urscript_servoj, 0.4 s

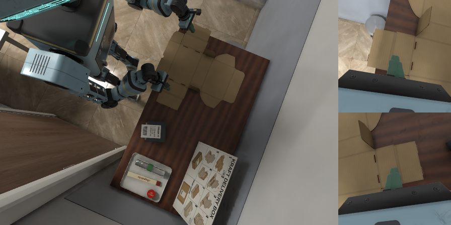R joints 27 6 -34 119 -8 -103 39, 434 -109 78, 49 -5 -87, -12 -99 -1, 0. L joints 24 18 -5 116 18 -92 6, 481 283 77, 50 -5 -86, -13 -99 -1, 0. Torso joints 485. Base. Camera 504 -337 1127, -2 9 -100, 96 28 0
servoj([0.4730, 0.0995, -0.5953, 2.0753, -0.1402, -1.7922, 0.6788]) # right
rq_move(255) # right
servoj([0.4168, 0.3184, -0.0929, 2.0319, 0.3119, -1.6048, 0.1004]) # left
rq_move(255) # left
set_torso([0.485])
set_base([0.000, 0.000, 0.0000])

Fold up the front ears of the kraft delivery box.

servoj([0.2695, 0.2017, -0.6604, 2.2357, -0.2460, -1.7114, 0.7489]) # right
rq_move(254) # right
servoj([0.1624, 0.3720, 0.0211, 2.1650, 0.3648, -1.4564, 0.0640]) # left
rq_move(254) # left
